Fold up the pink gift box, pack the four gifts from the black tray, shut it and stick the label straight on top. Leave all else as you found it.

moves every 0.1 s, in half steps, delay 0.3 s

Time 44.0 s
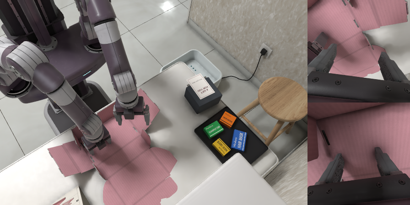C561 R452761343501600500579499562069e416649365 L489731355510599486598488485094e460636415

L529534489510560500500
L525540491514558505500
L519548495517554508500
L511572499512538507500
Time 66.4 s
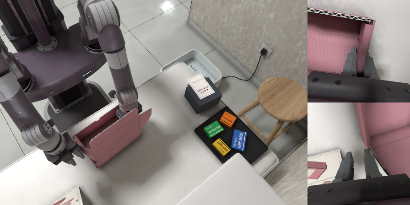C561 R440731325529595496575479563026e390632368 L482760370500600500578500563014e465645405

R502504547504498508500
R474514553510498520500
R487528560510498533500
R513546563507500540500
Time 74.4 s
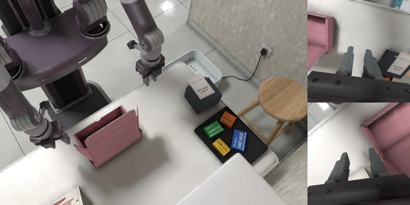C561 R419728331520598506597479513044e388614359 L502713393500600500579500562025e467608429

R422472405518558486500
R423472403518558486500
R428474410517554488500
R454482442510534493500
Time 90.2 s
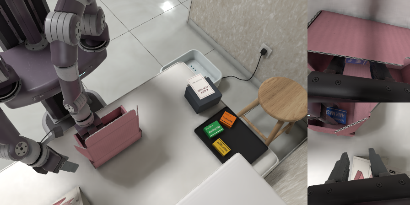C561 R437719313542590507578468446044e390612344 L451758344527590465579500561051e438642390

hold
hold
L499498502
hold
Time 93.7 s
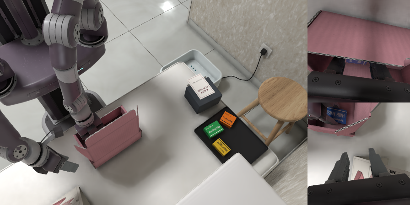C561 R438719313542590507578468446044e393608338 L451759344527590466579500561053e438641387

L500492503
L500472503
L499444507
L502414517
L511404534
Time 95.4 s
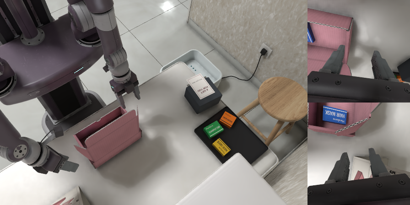C561 R438719313542590507578468446044e393608338 L485735384518595475580501560061e464613413

hold
hold
hold
hold
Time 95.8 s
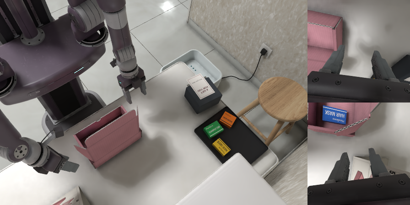C561 R438719313542590507578468446044e393608338 L488735387517596477580501560061e465613414

L500498500
hold
hold
hold
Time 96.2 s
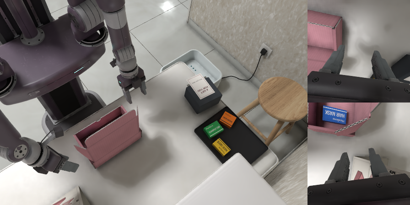C561 R438719313542590507578468446044e394608338 L489735387517596477580500560061e465613414

L503498500501502498500
L514498495502506497500
Re499500502 L527498488505512497500e518502486
L547498479508520493500e526506480
Re498500503 L566498471512528491500e534508476
L584498464514534488500e541514474
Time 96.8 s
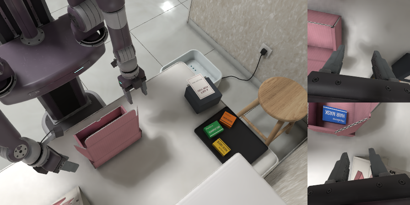C561 R438719313542590507578468446044e393608338 L491735386518596478582498558061e466614413

L598498460517542488500e547520469
L607500457519548489500
L616502456520552490500
L622506458520556490500
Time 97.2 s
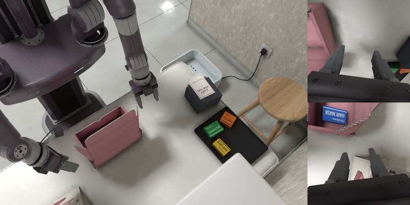C561 R438719313542590507578468446044e393608339 L506735379520596483592488538061e476616406

L622510461519560492500
L618516466517562495500
L612518471515564497500
L603520476514562498500
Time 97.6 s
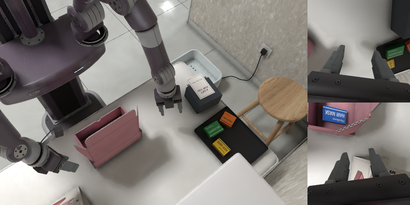C561 R438719313542590507578468446044e393608339 L530736369520597489598480497061e489625399

L590522482510560500500
L578522488507558501500
L565522492506554499500
L552520495503548500500
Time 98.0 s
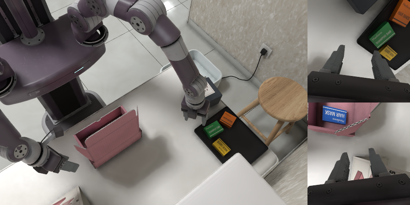C561 R438719313542590507578468446044e393608339 L553741363516598493586483452061e503640396

L538516497500540500500
L528510499498532499500
L518506499498522499500
L510504500500512500500
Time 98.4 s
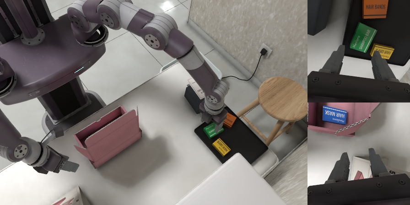C561 R438719313542590507578468446044e393608339 L567746362511599492562487423061e510654397

hold
hold
hold
hold
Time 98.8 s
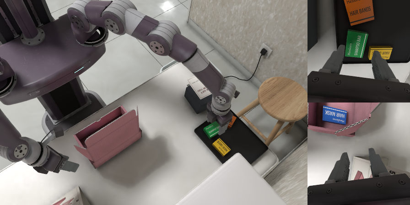C561 R438719313542590507578468446044e393608339 L570748362509599490551487415061e511658397

hold
L496496502
hold
L496496502
hold
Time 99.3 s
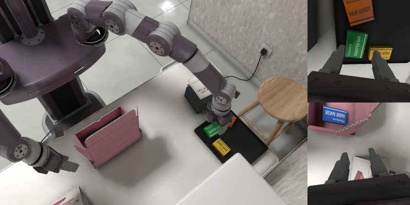C561 R438719313542590507578468446044e393608339 L570748362510599490551487415061e511658397

hold
L497526500498502499497
L499550502500502497500
L498552503501502498497
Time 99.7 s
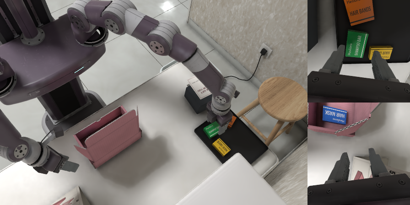C561 R438719313542590507578468446044e393608339 L570747362510599490551487415061e511657397

L499536502
L497520500498500499497
L497508500
L497504500500500500497
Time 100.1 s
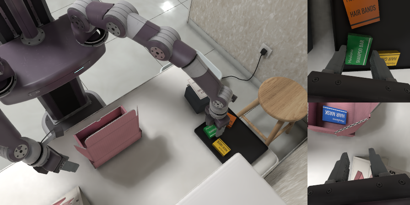C561 R438719313542590507578468446044e393608339 L570757362510599490550486414055e512665397

hold
L499500502500500500497
hold
hold
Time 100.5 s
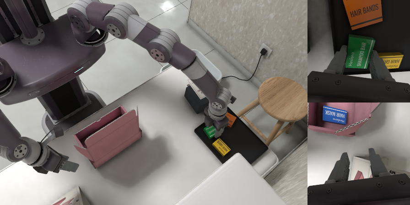C561 R438719313542590507578468446044e393608339 L570758362510599490550486414051e512666397

L497462500
L493422502500498500500
L466400511500490500500
L433404524500480503500
L408424532499466504500
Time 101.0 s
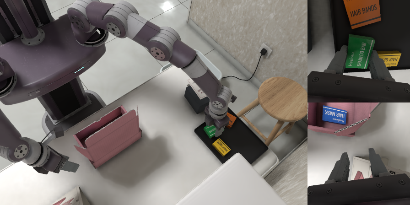C561 R438719313542591507578468446044e393608339 L570751362511599490550486415050e511659397

L399448538501454506500
L394476539502444507500
L392492540501436508500
L391500542501432508500
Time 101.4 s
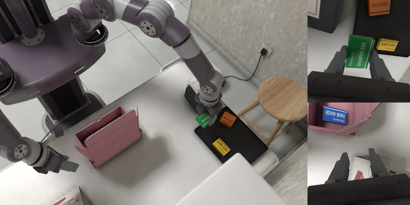C561 R438719313542590507578468446044e393608339 L553736368511599491569486429050e501634400

L391500542501432508500
L390500540501432508500
L390500540501430508500
L390502540498430509500
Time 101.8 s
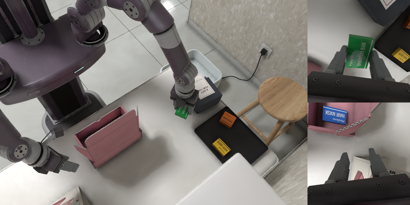C561 R438719313542590507578468446044e393608339 L531736376509599496594490468050e491623402

L391502539498432509500
L390502533501434508500
L389500522501436508500
L385500491499442507500
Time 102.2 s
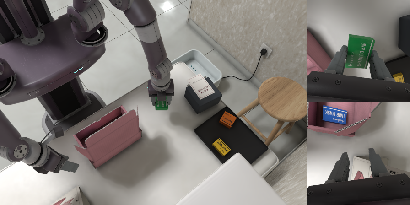C561 R438719313542590507578468446044e393608339 L508737384505600498598495518050e481617404

L385498456501452506500
L397498424502472504500
L416502403
L438522398498498503500
